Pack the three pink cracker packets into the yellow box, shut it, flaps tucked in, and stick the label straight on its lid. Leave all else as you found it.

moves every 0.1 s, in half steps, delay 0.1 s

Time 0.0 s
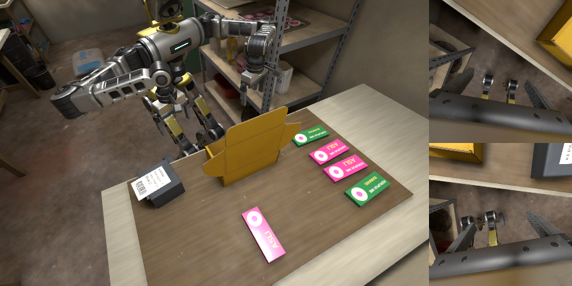C550 R448634383500600500429500429110e377590370 L525634420500600500430500429110e546594487

hold
R500496500 L500496500
R500484500e500484500 L500484500e500484500
R500468500e500466500 L500468500e500466500
R500454500e500456500 L500454500e500456500
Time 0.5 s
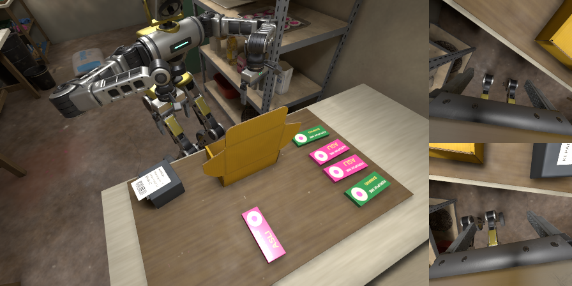C550 R448631383500600500429500429110e377589370 L525632420500600500430500429110e546593487

R500450500e502456500 L500450500e500456498
R500450500e502456500 L500450500e500454498
R500454500e500456500 L500454500e500454500
R500462500e500460500 L500460500e500460500
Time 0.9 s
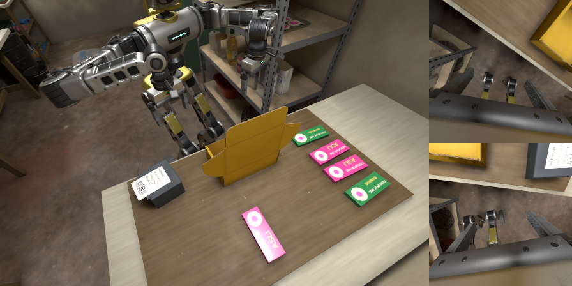C550 R447620383500600500429500429110e378579370 L525621420500600500430500429110e546583487

R500462500e500460500 L500462500e500460500
R500460500e500458500 L500460500e500458500
R500462500e500458500 L500462500e500460500
R500474500e498466500 L500474500e500468502
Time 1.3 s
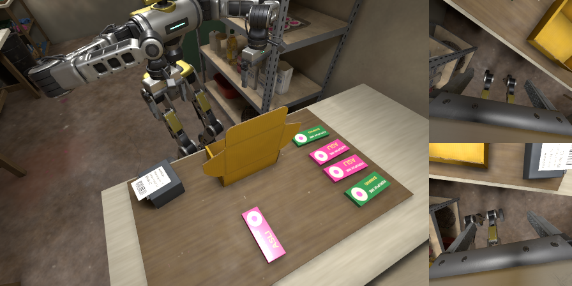C550 R448611383500600500429500429110e378569370 L525612420500600500430500429110e546573487

R500490500e498484500
hold
hold
hold
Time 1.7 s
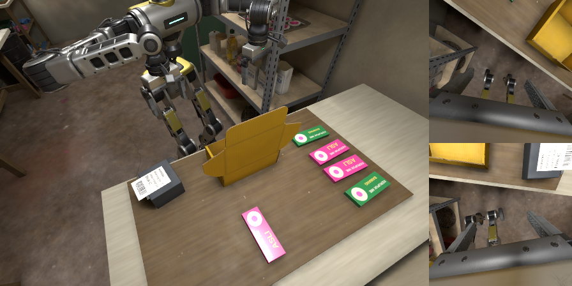C550 R448609383500600500429500429110e377565370 L525610420500600500430500429110e546569487

hold
B500500497
B500500489
B500500476
R498500500 B500500463
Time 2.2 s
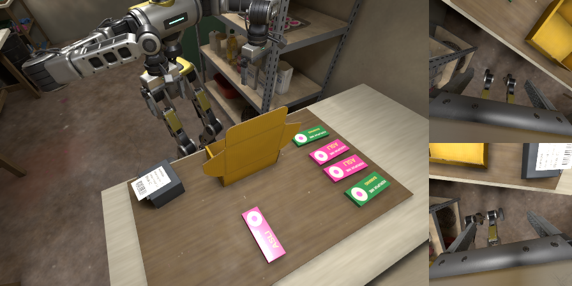C550 R446609383500600500428500430110e376565370 L524610419500600500429500430110e546569486

L498498498 B500500453
B500500444
R498500500 B500500436
B500500430
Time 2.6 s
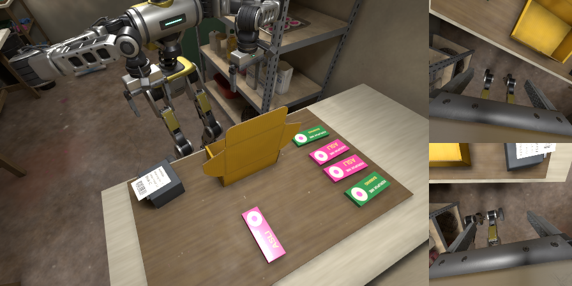C550 R431609382500600500419500441110e360565379 L513609406500600500420500441110e545569469

L498500498 B500500427
B500500425
L500500500 B500500426
B500500429
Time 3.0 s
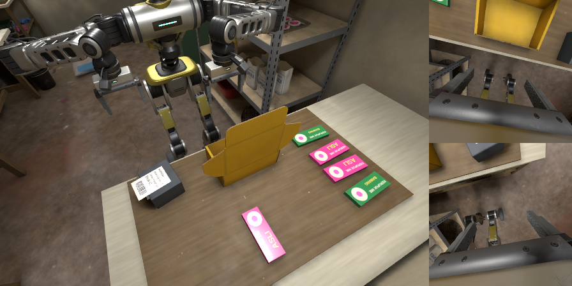C550 R407609384500600500408500460110e337565398 L493609390500600500408500460110e537569444

B500500435
B500500442
B500500451
L502500500 B500500461
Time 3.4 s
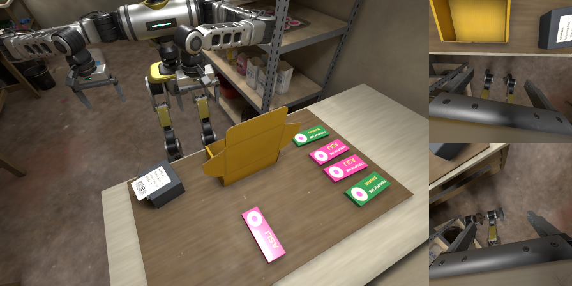C550 R386609391500600500402500480110e321565419 L471609379500600500402500479110e526569424

B500500472
R502500498 B500500485
L502500502 B503500495
B513500499
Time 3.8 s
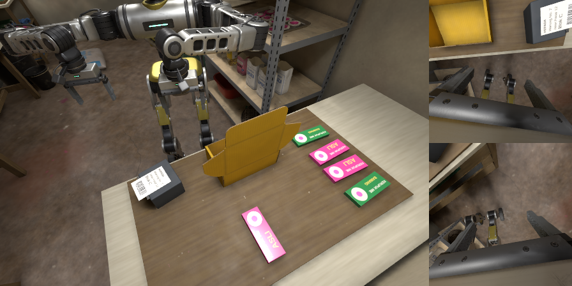C550 R378609396500600500401500489110e315565429 L461609376500600500401500488110e520569415

R502500498 B527500498
B541500496
B551500495
B556500495
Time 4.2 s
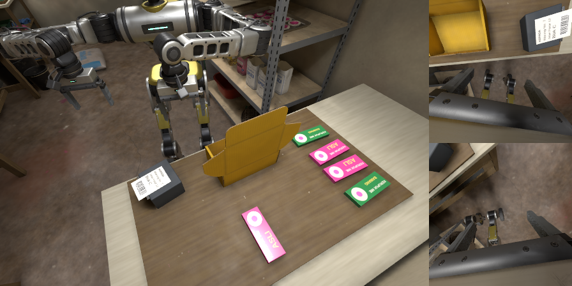C550 R379609385500600500401500489110e316565419 L462609366500600500401500489110e521569404

R500500500 B556500494
B552499494
L500500500 B543499496
B530500497
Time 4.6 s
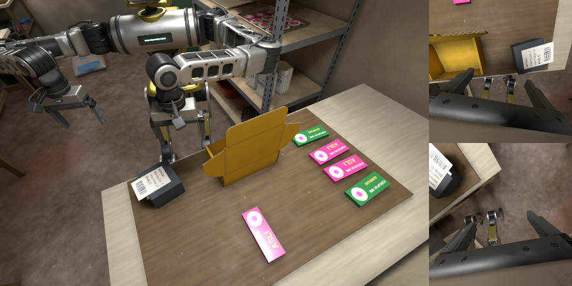C550 R380609362500600500400500491110e317565397 L463610340500600500400500491110e522569378

B514500498
hold
hold
hold
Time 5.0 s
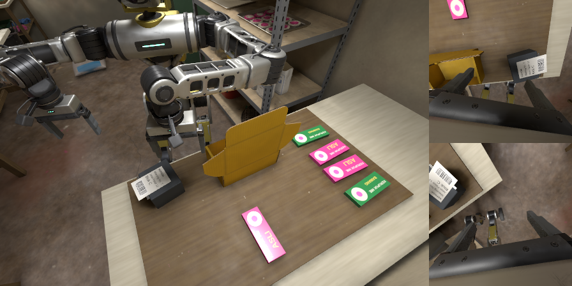C550 R380609353500600500400500492110e318565389 L463610331500600500400500492110e522569369

hold
hold
hold
L525486483500498500461
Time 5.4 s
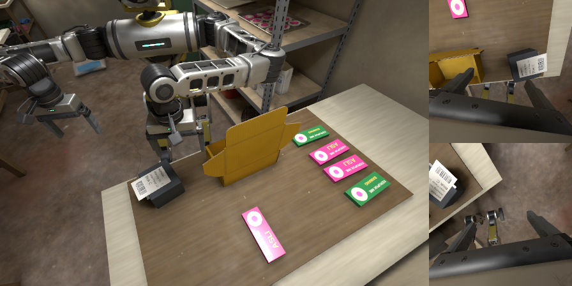C550 R379609354500600500400500492110e318565389 L463609332500600500400500491110e522569370

L552472465502494500500e519468511
L578472455502488500500e527462516
L594480454504480500500e531484518
L606494462506468498500e533496520
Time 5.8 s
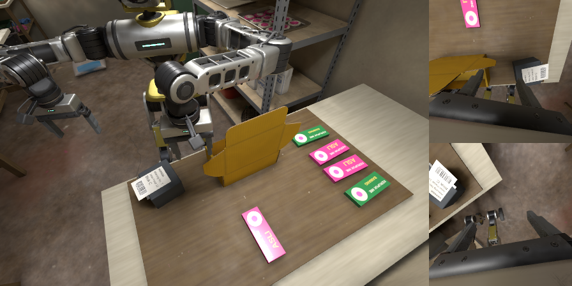C550 R379609354500600500400500492110e318565389 L476605325500600501401500485071e526564372

L615508471506458496500e537502524
L617518485506452494500
L618524497506448492500
L619526509503446490500
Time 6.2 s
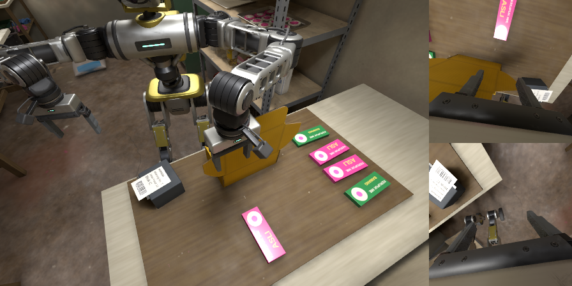C550 R379609354500600500400500492110e318565389 L501607319502600507412505453071e534564377

L619526519503444488500
L618526529503444486500
L616526533501444486500
L614528535497446486500
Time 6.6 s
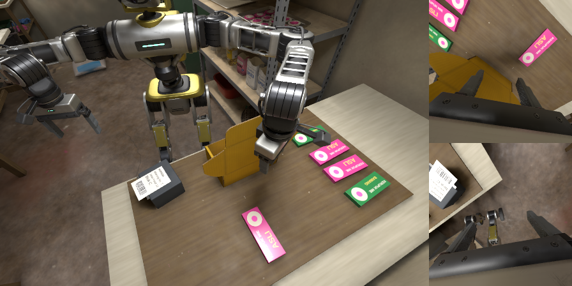C550 R379609354500600500400500492110e318565389 L527612324507599511440513421071e544567385

L614530535497446484500
L612532534495448484500
L612534532493450484500
L612540534493454486500
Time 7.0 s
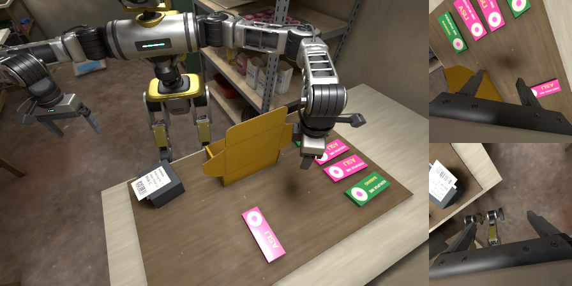C550 R379609354500600500400500492110e318565389 L553619332514598512478515403071e553569396

L610546532493456486500
L608552528491460486500
L604556524489462489500
L601562522489464491500
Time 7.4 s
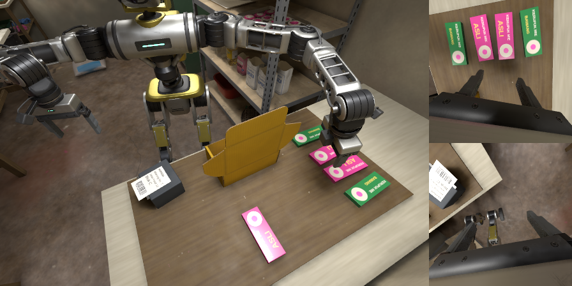C550 R379609354500600500400500492110e318565389 L577630339519597512513509401071e558573403

L595568520491468490500
L581572517493474490500
L565572514494482492500
L541560508496490496500
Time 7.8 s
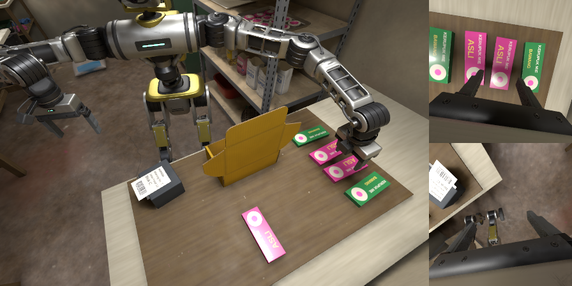C550 R379609354500600500400500492110e318565389 L597645344523597511535502407071e558578404

L518546503498496498500
L506524500498498500500
hold
hold
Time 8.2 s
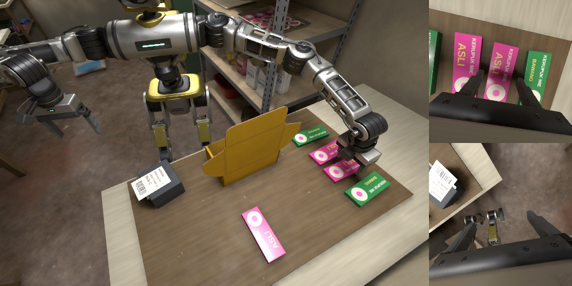C550 R379609354500600500400500492110e318565389 L601654345523597510539500408071e555583401

L498500498
hold
hold
L500516500
L500532500
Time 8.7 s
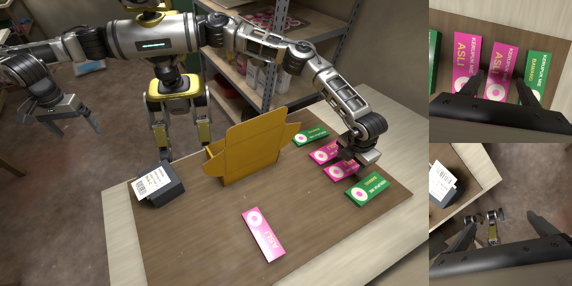C550 R379609354500600500400500492110e318565389 L601654344524597510539500408071e555583401

L500536500
L502530502
L502516502
L502504500
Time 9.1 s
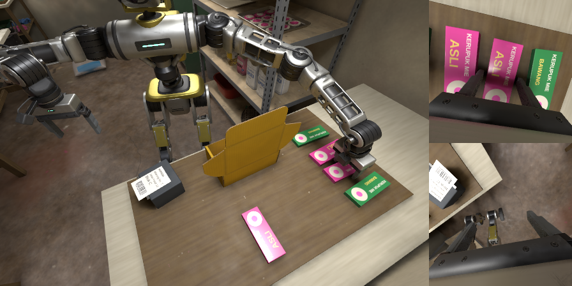C550 R379609354500600500400500492110e318565389 L601661345523597510539500408071e553587399

hold
hold
L500500500500500500484
hold
hold
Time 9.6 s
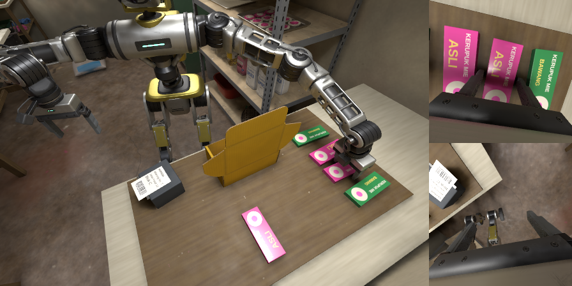C550 R379609354500600500400500492110e318565389 L601661345523597510539500408069e553587398

hold
L498486500
L496460498
L490432499
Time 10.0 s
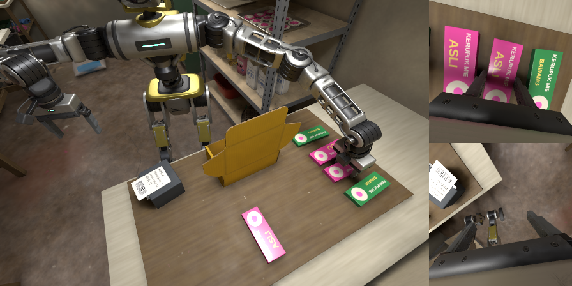C550 R380609354500600500400500492110e318565389 L601660344523597510539500408057e553586399

L484412497498498500500
L476400499496494504500
L466392502492492508500
L458390504488490509500
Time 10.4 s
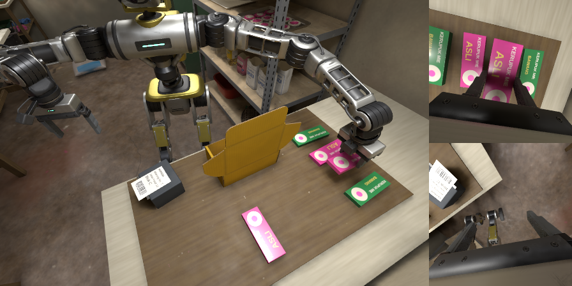C550 R379609354500600500400500492110e318565389 L598642344522597509541499409057e558578405

L450390509487488511500
L443394511487486513500
L437398514485484515500
L431404516485482515500
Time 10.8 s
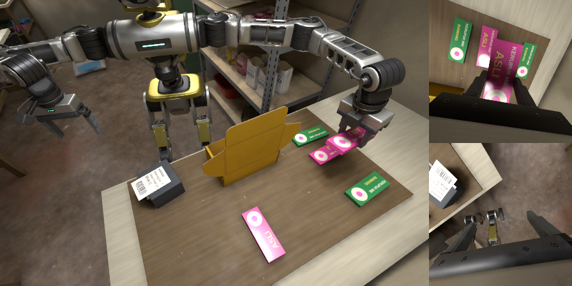C550 R379609354500600500400500492110e318565389 L587618346514599501549493413057e563571415

L423410521485482517500
L413416523485484517500
L407424525485484515500
L402436530485484515500
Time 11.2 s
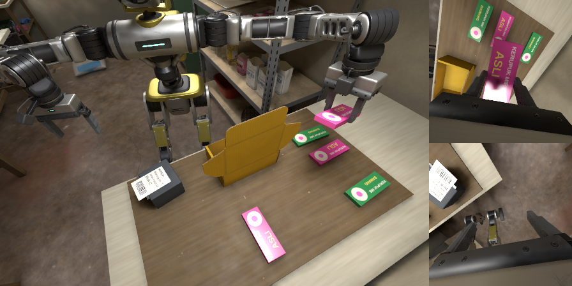C550 R380609354500600500400500492110e318565389 L570597350504599490561489421057e565568423

L394448532487486513500
L388462531491490511500e501492516
L383476527494494508500e500490504
L383496523e497490486
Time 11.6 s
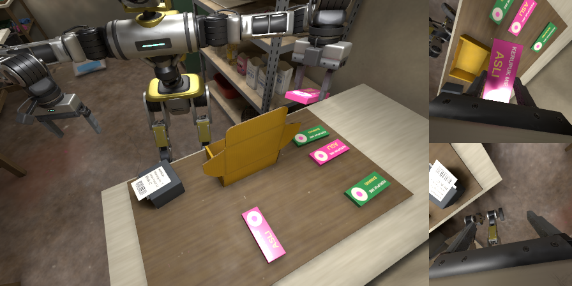C550 R380609354500600500400500492110e318565389 L548585357498598479569487429057e566567429

L383514517504502502500
L386534511512508495500
L396558502517514489500
L416580497523520483500
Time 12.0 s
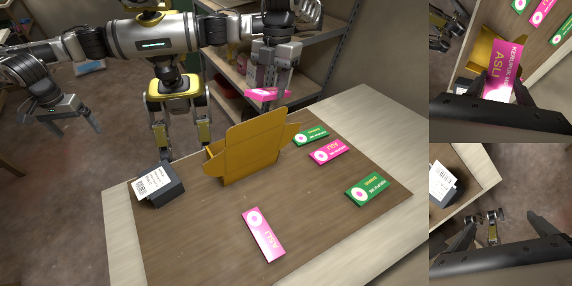C550 R380609354500600500400500492110e318565389 L523588361498598482568488428057e564565422

L440598495529526478500
L464610496529526478500e468518426
L484616497527524480500e473528443
L494612498521520483500e477534457
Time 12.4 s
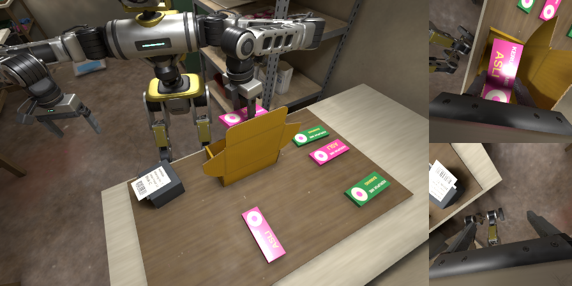C550 R379609354500600500400500492110e318565389 L509609361513599501553494416057e558567404

L498604498513514489500e482534473
L500584498508508494500
L502562500
L502536500
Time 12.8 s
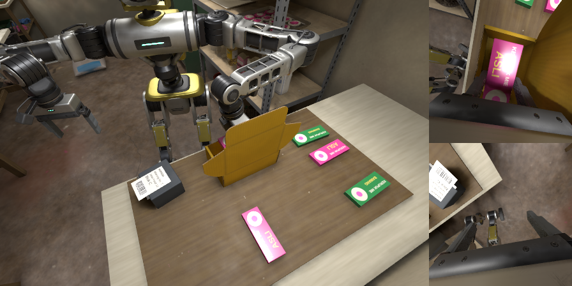C550 R380609354500600500400500492110e317564389 L508631360523597511543500410057e554574396

L500512500
L500502500
hold
hold
L498526500
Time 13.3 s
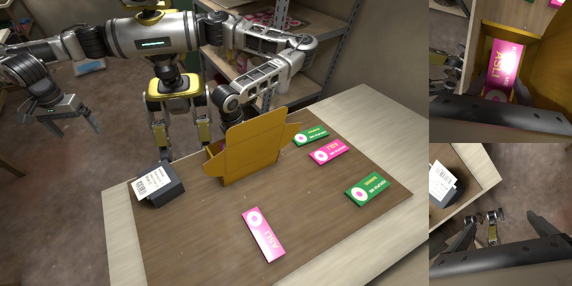C550 R379609354500600500400500492110e317564389 L508636360523597511543500410057e553576396

L498554498
L500572498
L500576498
L500566500
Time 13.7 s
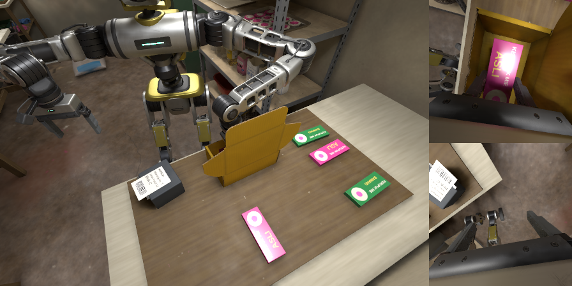C550 R379609354500600500400500492110e317564389 L508646360523597511543500410057e552580396

L500552500
L500538500
L500526500
L500514500
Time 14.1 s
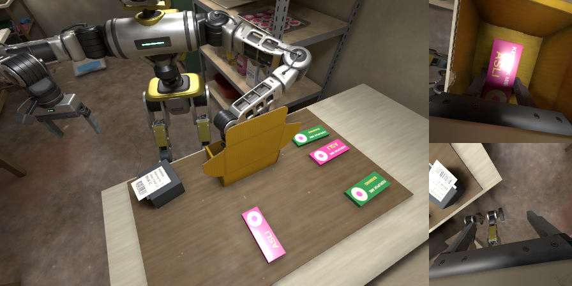C550 R379609354500600500400500492110e317564389 L508658360523597511543500410057e551585395

hold
hold
hold
L500498500500500500521
hold
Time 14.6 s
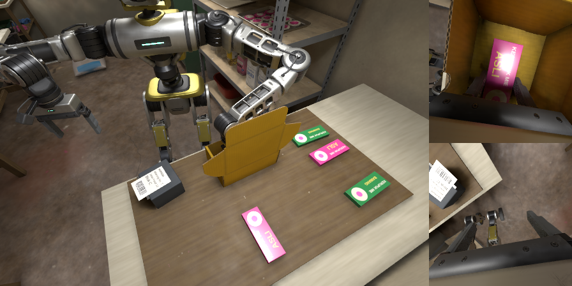C550 R379609354500600500400500492110e317564389 L508660360523597511543500410057e551586395

hold
hold
L500486500
L500462500
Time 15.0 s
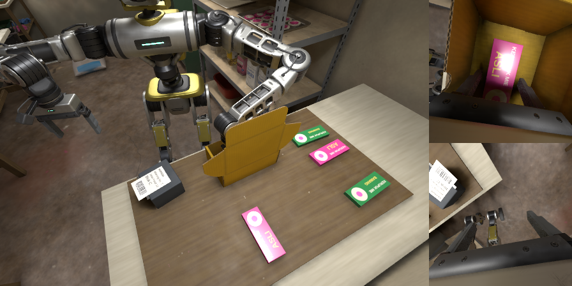C550 R379609354500600500400500492110e317564389 L508660360523597511543500410078e551586395

L500440500
L500426502500498502500
L500418506498492504500
L501410510496484508500e519462521
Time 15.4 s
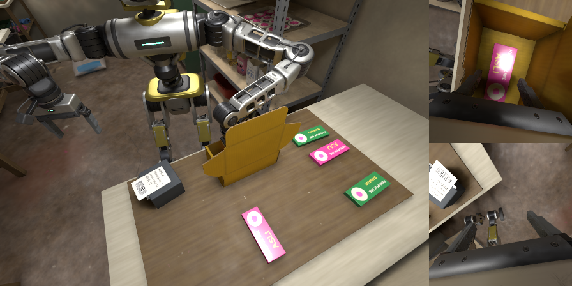C550 R379609354500600500400500492110e317564389 L508648360522597511543500410078e553582396

L505402518497474512500e526458535
L510394527495462518500e531460552
L518398535495450522500
L532410540499442524500
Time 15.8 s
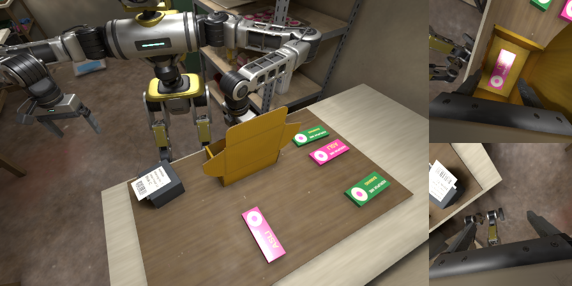C550 R379609354500600500400500492110e318565389 L509626364511599510560502420078e558573405

L552430539507442524500
L578456536515446521500
L598484524521458515500
L607508512523474509500
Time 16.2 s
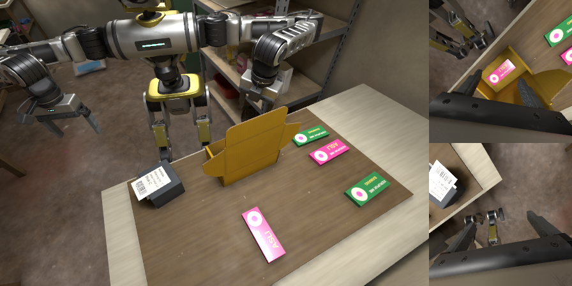C550 R379609354500600500400500492110e318565389 L520611372488598514587517453078e565570424

L608526500518486505500
L606538492512494501500
L605546484504502496500
L605552476498508494500
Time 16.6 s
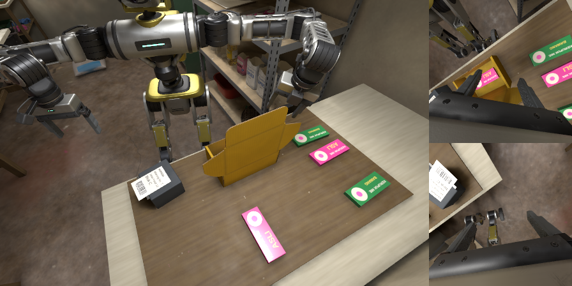C550 R379609354500600500400500492110e318565389 L544615373480595525591528469078e566571430

L605556472492514492500
L602560468483518491500
L602564468477524491500
L600568468471532492500
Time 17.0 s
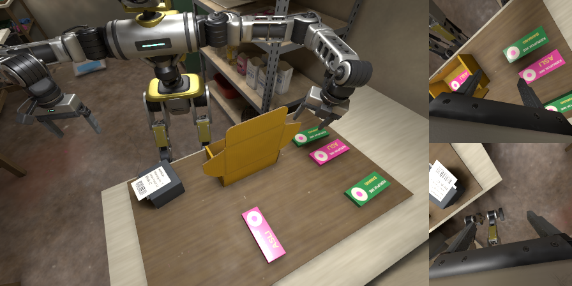C550 R379609354500600500400500492110e318565389 L567626368485597520589522460078e566573428

L595570472466542496500
L585568483462550502500
L570564494464554506500
L552560501471554510500e499508488
